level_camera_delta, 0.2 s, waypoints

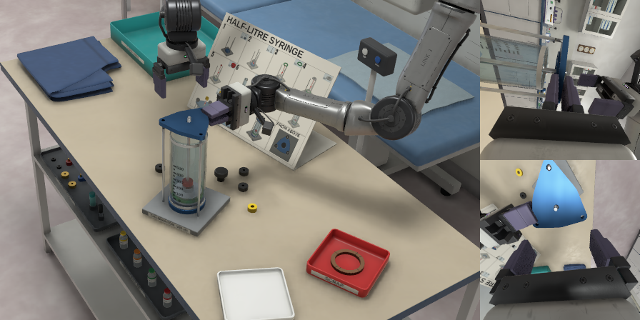R -79 856 1435, 0 100 0, -85 0 -53, 94. L -10 937 1435, -76 0 -65, 0 -100 0, 10. Base. Camera 1191, 4 59 80, 100 -6 0

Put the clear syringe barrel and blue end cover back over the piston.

R500500499500500500500 L500506500500500500490 B500500500
